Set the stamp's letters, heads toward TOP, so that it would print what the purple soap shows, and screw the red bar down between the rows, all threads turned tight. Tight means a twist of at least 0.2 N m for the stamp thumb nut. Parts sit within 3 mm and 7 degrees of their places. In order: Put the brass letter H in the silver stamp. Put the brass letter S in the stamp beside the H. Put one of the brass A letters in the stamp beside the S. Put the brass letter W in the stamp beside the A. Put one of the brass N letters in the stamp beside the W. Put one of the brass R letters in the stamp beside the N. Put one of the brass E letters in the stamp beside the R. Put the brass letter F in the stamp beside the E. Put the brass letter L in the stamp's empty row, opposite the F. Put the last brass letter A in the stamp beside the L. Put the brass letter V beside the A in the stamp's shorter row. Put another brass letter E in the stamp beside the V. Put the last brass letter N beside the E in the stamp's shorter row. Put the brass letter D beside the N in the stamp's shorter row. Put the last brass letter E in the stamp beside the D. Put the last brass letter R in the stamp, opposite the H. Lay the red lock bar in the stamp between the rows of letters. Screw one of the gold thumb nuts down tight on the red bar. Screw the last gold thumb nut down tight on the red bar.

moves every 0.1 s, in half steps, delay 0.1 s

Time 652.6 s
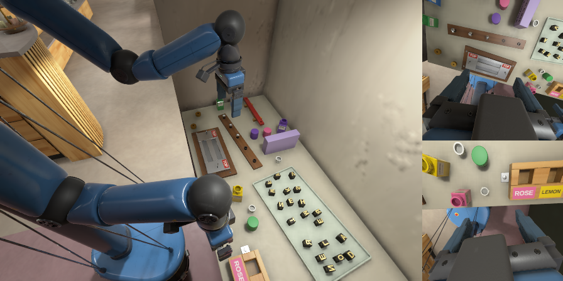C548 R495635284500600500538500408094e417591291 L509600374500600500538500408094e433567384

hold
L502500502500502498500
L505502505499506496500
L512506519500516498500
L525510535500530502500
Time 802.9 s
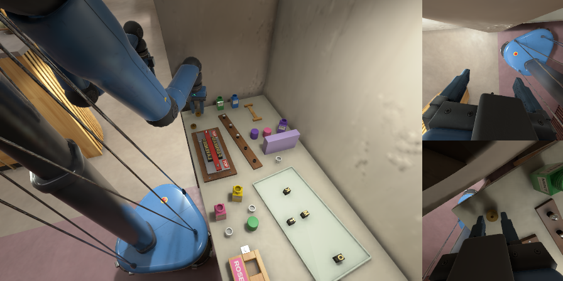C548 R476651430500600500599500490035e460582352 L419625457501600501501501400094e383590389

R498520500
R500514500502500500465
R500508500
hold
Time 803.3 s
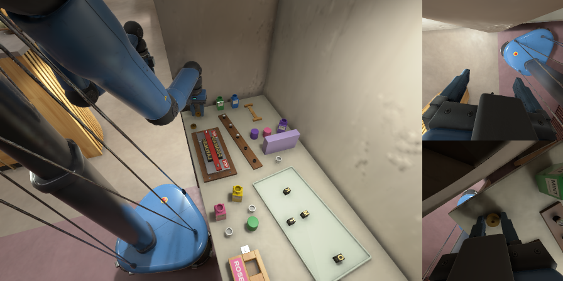C548 R475656430500600500599500490035e460582353 L419625457501600501501501400094e383590389

hold
hold
hold
R500498500
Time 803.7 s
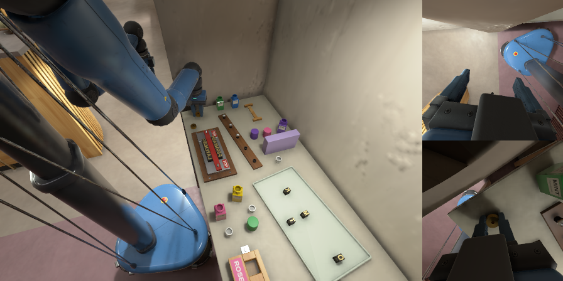C548 R475656430500600500599500490026e460582353 L419625457501600501501501400094e383590389

R500492500
R500482500
R500462498
R502446498500498500500
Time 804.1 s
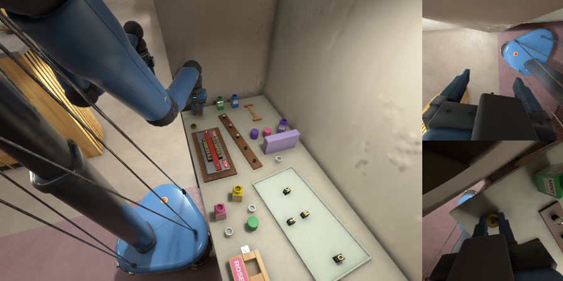C548 R475653430500600501599500490026e460582352 L419625457501600501501501400094e383590389

R501442494498494500500
R502448488498484500500
R506468471500458500500
R512488448500430500500
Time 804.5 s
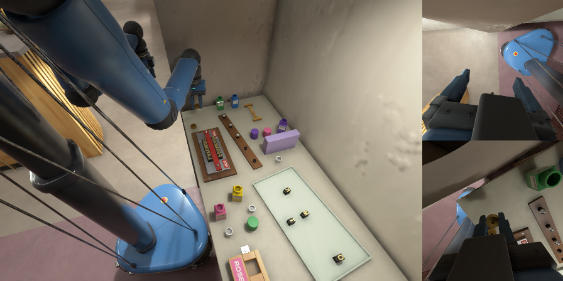C548 R476642428500600500600500500026e459583350 L419625457501600501501501400094e383590389

R516498419500410500500
R519498399500400500500
R520500391500398500500
R519500397500400500500
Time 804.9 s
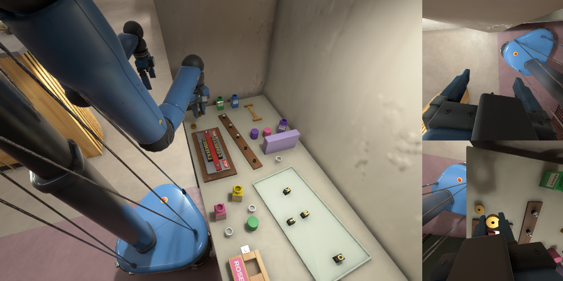C548 R480641409500600501577500563026e458589335 L419625457501600501501501400094e383590389

R516502421498412498500
R512504448498430498500
R505508475500456500500
R501510492500482500500
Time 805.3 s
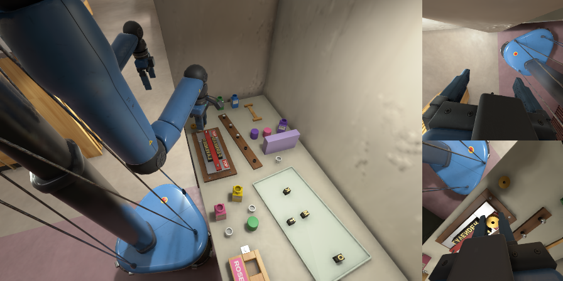C548 R483641394500600500528500596026e454591320 L419625457501600501501501400094e383590389

hold
R500502500
hold
hold
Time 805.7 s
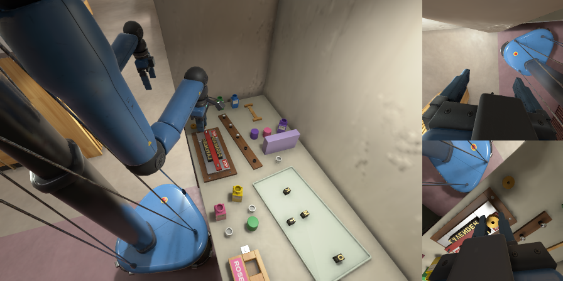C548 R483643393500600500524500597026e454591319 L419625457501600501501501400094e383590389

hold
R504500499
R510500499
R512500498
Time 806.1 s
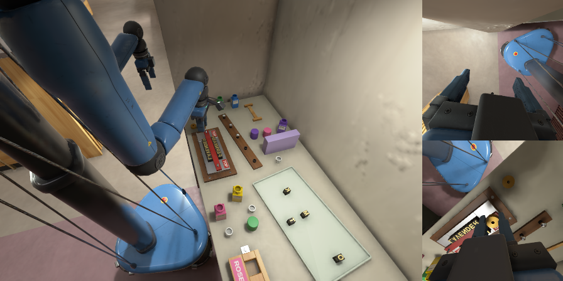C548 R483643393500600500524500597026e454591319 L419625457501600501501501400094e383590389

R512502498
R512502497
R508502497
R506502497
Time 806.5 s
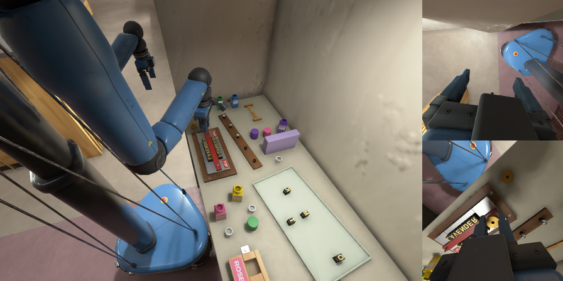C548 R486643393500600500524500597026e454591319 L419625457501600501501501400094e383590389

R504504499
R502504500
R500506500
R500508500
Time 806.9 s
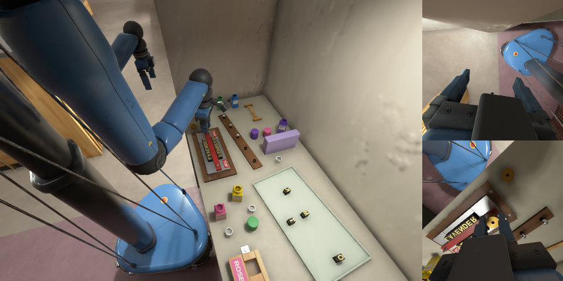C548 R487644393500600500524500597026e454591320 L419625457501600501501501400094e383590389

R500508500
R500508500
R500506500
R500506500
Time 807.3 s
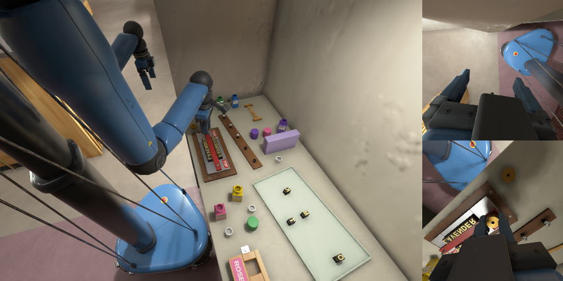C548 R487646393500600500524500597026e454591319 L419625457501600501501501400094e383590389

R500506500
R500504500
R498504500
R500506500
hold
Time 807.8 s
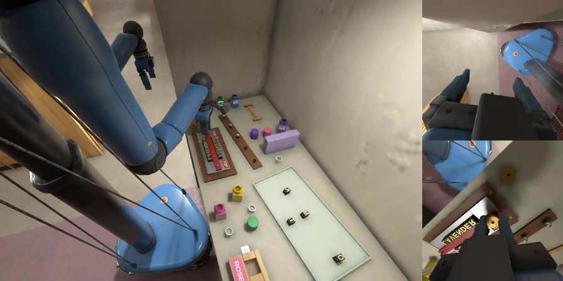C548 R487647393500600500524500597025e454591319 L419625457501600501501501400094e383590389

R500500500
hold
hold
hold
hold
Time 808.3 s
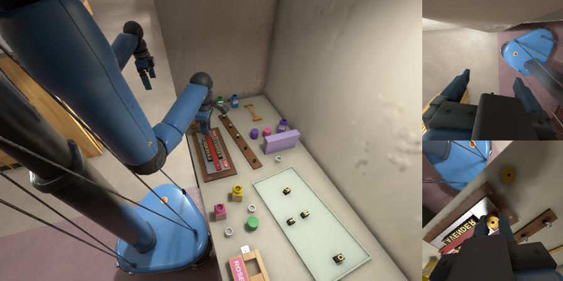C548 R487647393500600500524500597025e454591319 L419625457501600501501501400094e383590389

hold
R498500500500534500500
R498500500500572500500
R498500500500598500500
R498500500500612500500
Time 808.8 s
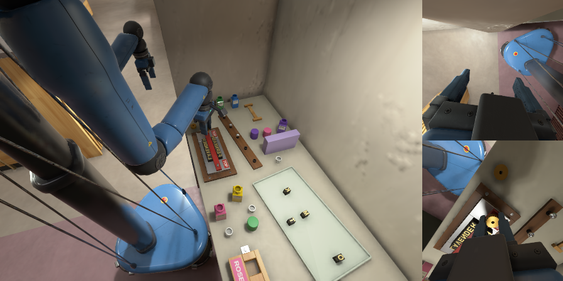C548 R487647393500600500549500587025e454591319 L419625457501600501501501400094e383590389

R498500500500616500500
R498500500500616500500
R498500500500616500500
R498500500500618500500
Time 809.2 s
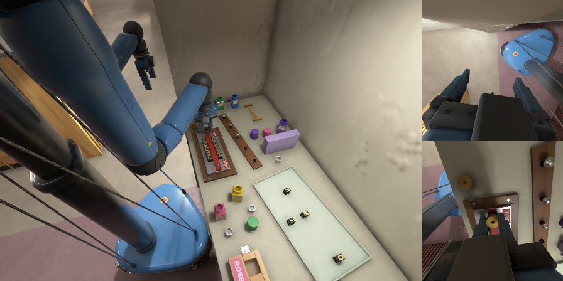C548 R487647393500600500598500520025e454591319 L419625457501600501501501400094e383590389

R498500500500618500500
R498500500500618500500
R498500500500618500500
R498500500500618500500
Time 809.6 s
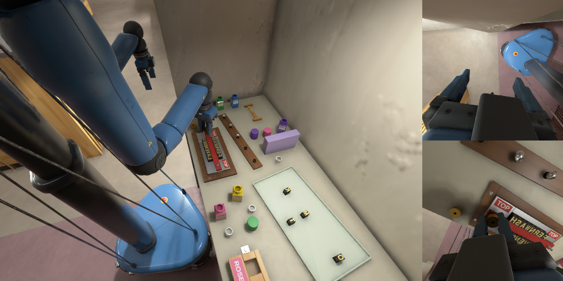C548 R486647393500600500577500436025e454591319 L419625457501600501501501400094e383590389

R498500500500618500500
R498500500500618500500
R500500500500616500500
R500500500500616500500
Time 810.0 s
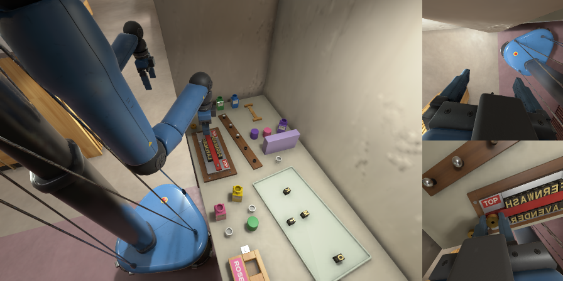C548 R486647393500600500498500400025e454591319 L419625457501600501501501400094e383590389

R500500500500618500500
R500500500500618500500
R500500500500618500500
R500500500500616500500
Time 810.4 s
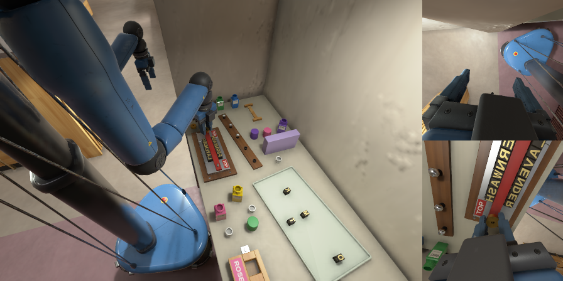C548 R486647393500600500421500439025e454591319 L419625457501600501501501400094e383590389

R500500500500604500500
R500500500500586500500
R500500500500550500500
hold
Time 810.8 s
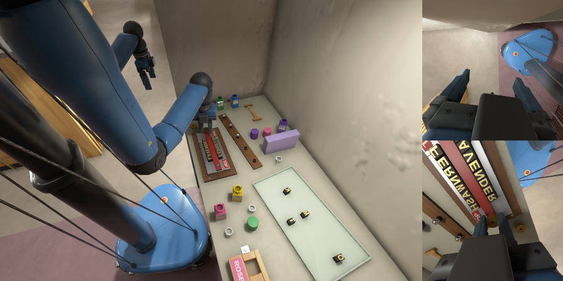C548 R487647393500600500401500512025e454591320 L419625457501600501501501400094e383590389

hold
hold
R500500500500500500510
R500500500500500500507
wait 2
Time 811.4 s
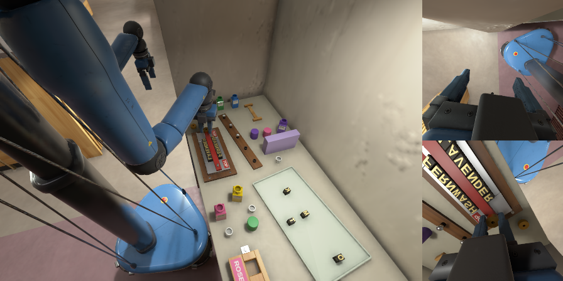C548 R487647393500600500402500519025e454591320 L419625457501600501501501400094e383590389

hold
hold
R500500500500480500500
R500500500500448500500
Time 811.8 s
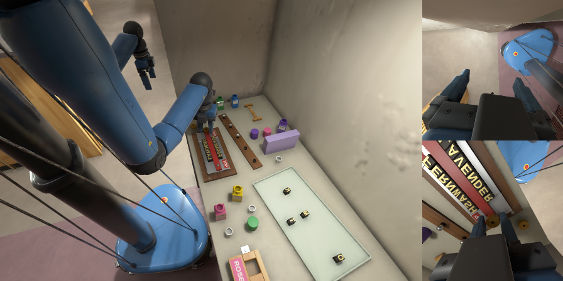C548 R487647393500600500401500517032e454591320 L419625457501600501501501400094e383590389

R500500500500418500500
R498500500500396500500
R498498498500386500500
R500498498500384500500
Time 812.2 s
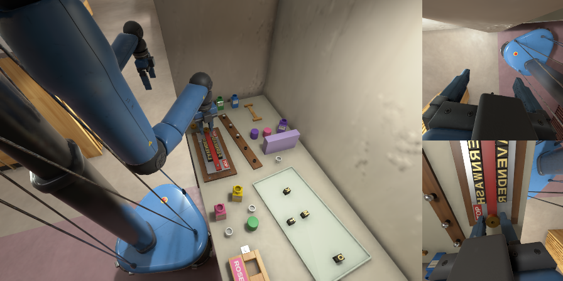C548 R486648393500600500412500453032e454591320 L419625457501600501501501400094e383590389

R500500500500384500500
R500500500500384500500
R500500500500384500500
R500500500500384500500
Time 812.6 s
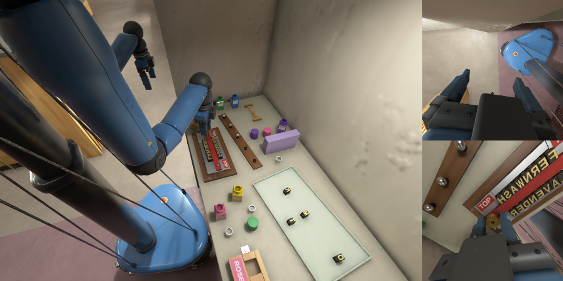C548 R486647393500600500480500402032e454591319 L419625457501600501501501400094e383590389

R500500500500384500500
R500500500500384500500
R500500500500384500500
R500500500500384500500
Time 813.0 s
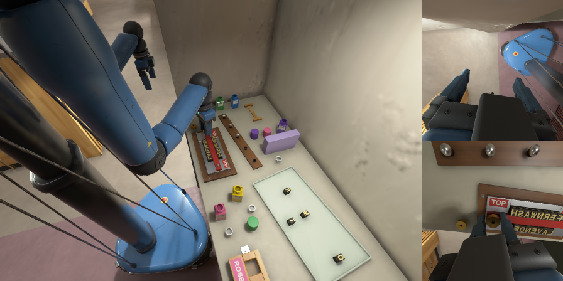C548 R486648393500600501563500423032e454591319 L419625457501600501501501400094e383590389

R500498500500384500500
R500498500500382500500
R500500500500382500500
R500500498500384500500
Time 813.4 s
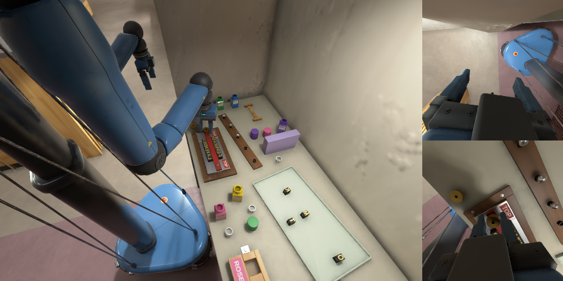C548 R486647393500600501600500501032e454591319 L419625457501600501501501400094e383590389

R500500498500384498500
R500500500500384498500
R500500500500384500500
R500498500500384500500
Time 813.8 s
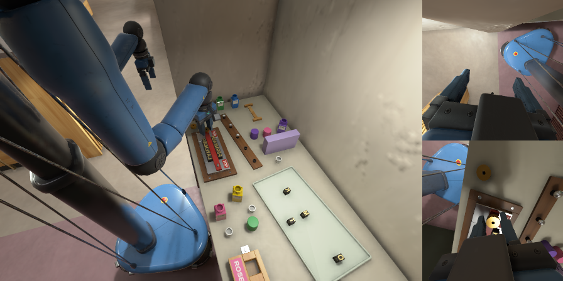C548 R486648393500600500563500577032e454591319 L419625457501600501501501400094e383590389

R500500500500384500500
R500500500500384500500
R500500500500392500500
R500498500500404500500
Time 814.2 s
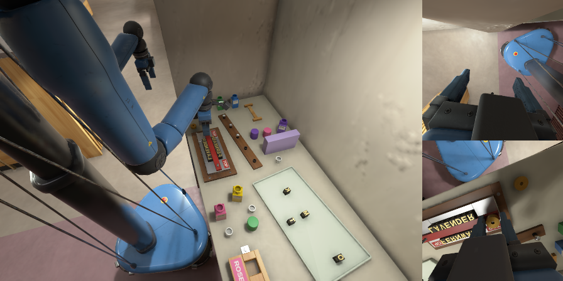C548 R486648393500600500481500598032e454591319 L419625457501600501501501400094e383590389

R500498500500432500467
R500500500500468500500
hold
hold
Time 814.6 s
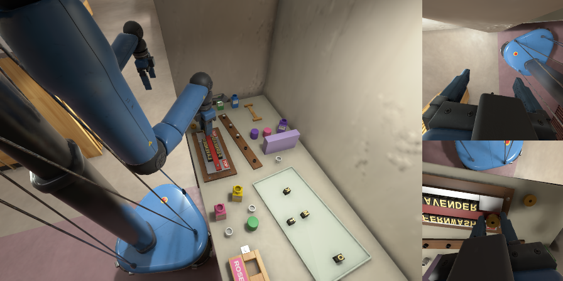C548 R486648393500600500443500582032e454591320 L419625457501600501501501400094e383590389

hold
hold
R500500500500520500500
R500500500500554500500
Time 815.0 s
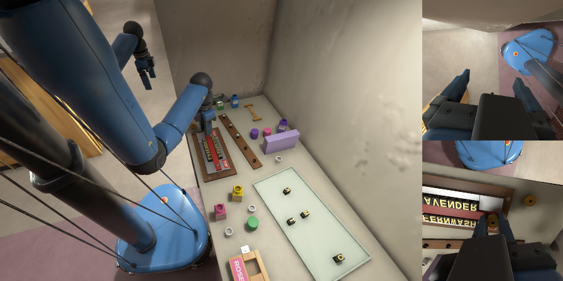C548 R486648393500600500445500584025e454591320 L419625457501600501501501400094e383590389

R500500500500584500500
R500500500500602500500
R500500500500612500500
R500500500500616500500
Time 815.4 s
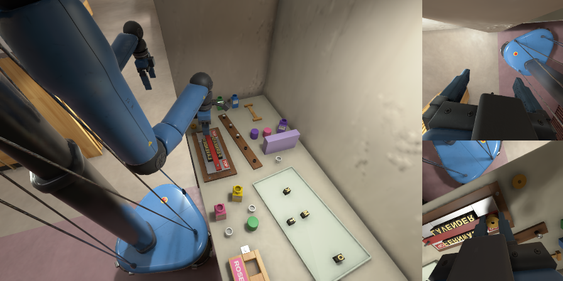C548 R486648393500600500508500600025e454591320 L419625457501600501501501400094e383590389

R500500500500616500500
R500500500500616500500
R500500500500618500500
R500500500500618500500
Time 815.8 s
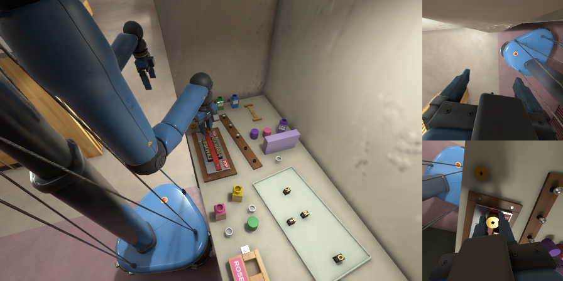C548 R487648393500600500582500557025e454591319 L419625457501600501501501400094e383590389

R500500500500616500500
R500500500500616500500
R500500500500616500500
R500500500500616500500
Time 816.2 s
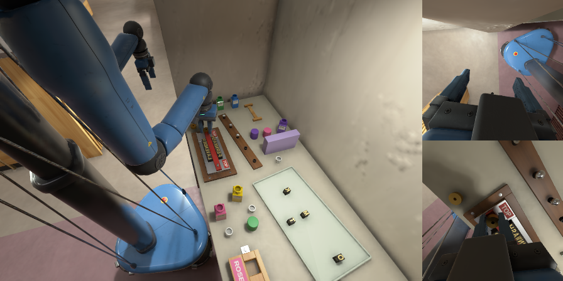C548 R487648393500600500596500472025e454591319 L419625457501600501501501400094e383590389

R498500500500616500500
R498500500500616500500
R498500500500618500500
R500500500500618500500
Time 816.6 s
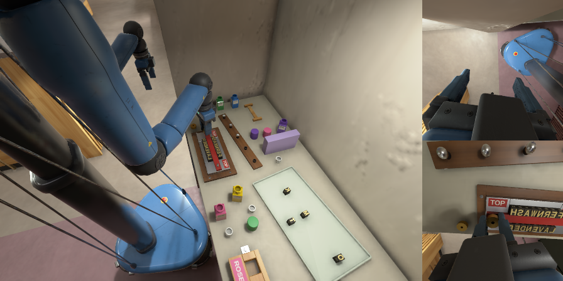C548 R487648393500600500540500408025e454591319 L419625457501600501501501400094e383590389

R500500500500616502500
R500500500500616500500
R498500500500616500500
R498500500500616500500
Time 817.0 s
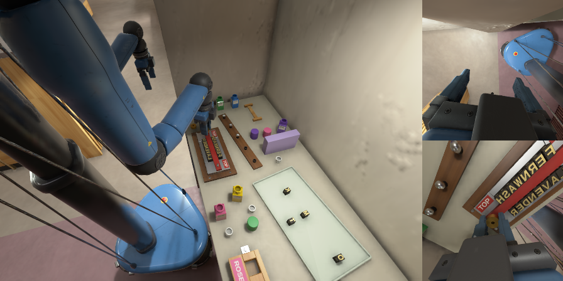C548 R487648393500600500454500411025e454591319 L419625457501600501501501400094e383590389

R498500500500616500500
R498500500500618500500
R500500500500610500500
R500500500500596500500
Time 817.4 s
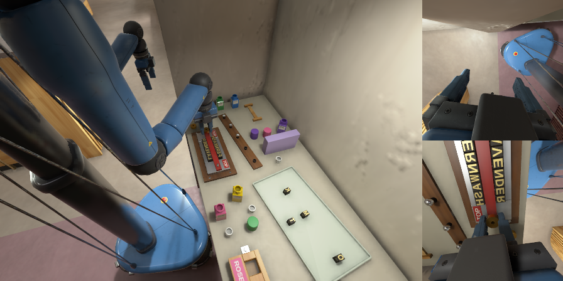C548 R487648393500600500402500479025e454591319 L419625457501600501501501400094e383590389

R500500500500568500500
R500500500500530500500
R498500500500508500500
hold
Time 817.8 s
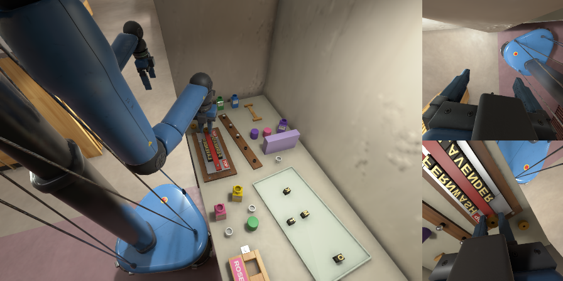C548 R487648393500600500402500519025e454591319 L419625457501600501501501400094e383590389

hold
R500500500500498500510
R500500500500498500507
hold
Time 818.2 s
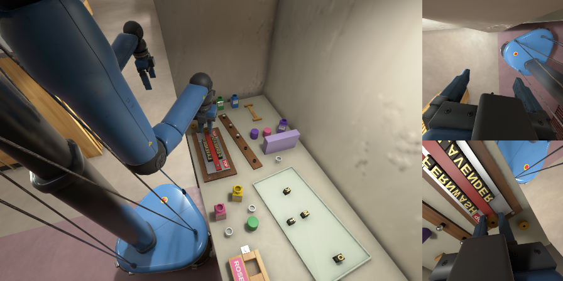C548 R487648393500600500402500519025e454591319 L419625457501600501501501400094e383590389

hold
hold
hold
R500500500500482500500
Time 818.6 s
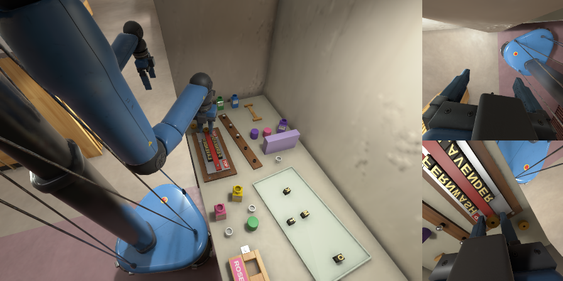C548 R487648393500600500402500519032e454591319 L419625457501600501501501400094e383590389

R498500500500448500500
R500498500500416500500
R500498500500396500500
R500500500500388500500
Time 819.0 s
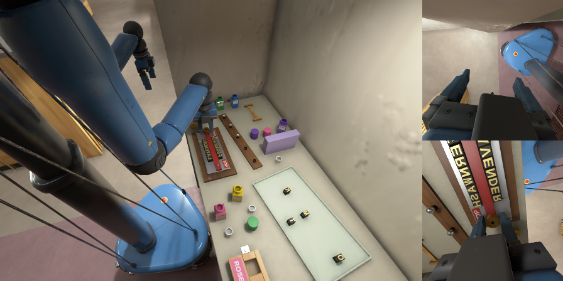C548 R486648393500600500404500472032e454591319 L419625457501600501501501400094e383590389

R500500500500384500500
R500500498500384502500
R500500498500384502500
R500500500500384500500
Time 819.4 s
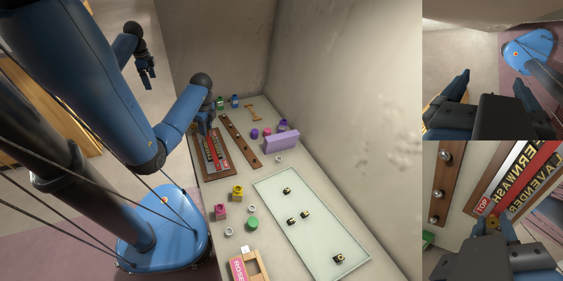C548 R486648393500600500459500409032e454591319 L419625457501600501501501400094e383590389

R500500500500384500500
R500498500500384500500
R500498500500384500500
R500500500500384500500
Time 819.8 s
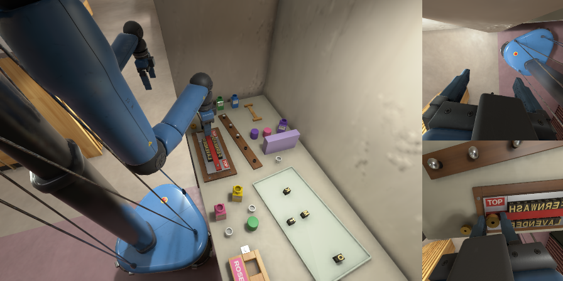C548 R486648393500600500545500411032e454591319 L419625457501600501501501400094e383590389

R500500500500384500500
R500500500500382500500
R500500500500382500500
R500500500500384500500
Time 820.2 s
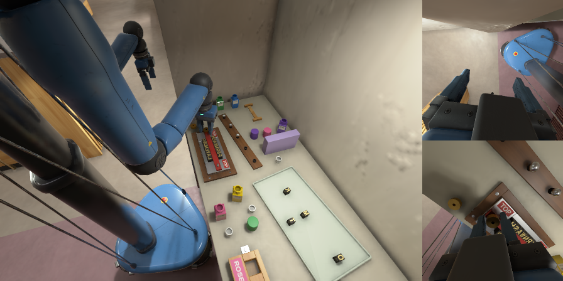C548 R486648393500600500598500478032e454591319 L419625457501600501501501400094e383590389

R500498500500384500500
R500498500500384500500
R500500500500384500500
R500500500500384500500
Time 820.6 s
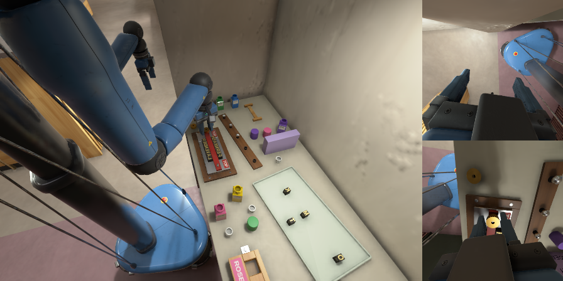C548 R486648393500600500579500562032e454591320 L419625457501600501501501400094e383590389

R500500500500384500500
R500500500500384500500
R500500500500384500500
R500500500502390500500
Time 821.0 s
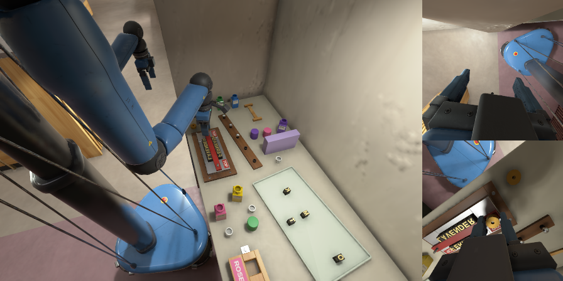C548 R487648393500600500502500600032e454591320 L419625457501600501501501400094e383590389

R500498500502404500500
R500498498500432500467
R500500498500470500500
hold
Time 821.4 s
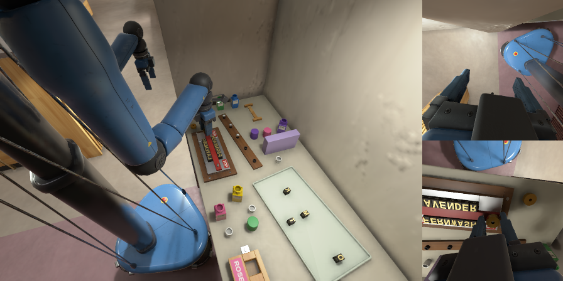C548 R487648393500600500445500583032e454591319 L419625457501600501501501400094e383590389

R498500500500500500500
hold
hold
R500500500500520500500
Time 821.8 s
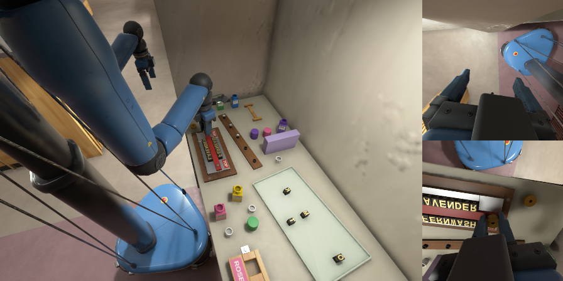C548 R486648393500600501444500583025e454591319 L419625457501600501501501400094e383590389

R500500500500552500500
R500500500500582500500
R500500500500604500500
R500500500500614502500
